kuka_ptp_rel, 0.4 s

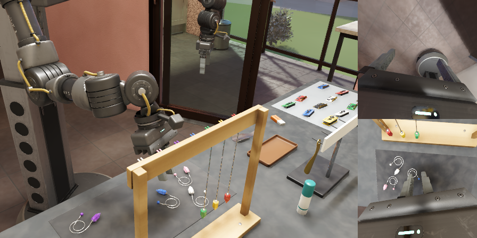R joints 20 11 22 85 -48 -87 39, 573 -435 113, 33 -14 -94, -26 -96 5, 21. L joints 61 44 -85 79 -70 -17 121, 508 377 80, 0 0 -100, 0 -100 0, 110. Torso joints 902. Base. Camera 746 -1027 609, -21 84 -49, 96 26 4

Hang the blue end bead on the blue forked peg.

R: PTP_REL {A1 0.59, A2 1.50, A3 -0.73, A4 -11.26, A5 -0.17, A6 4.11, A7 -4.37}
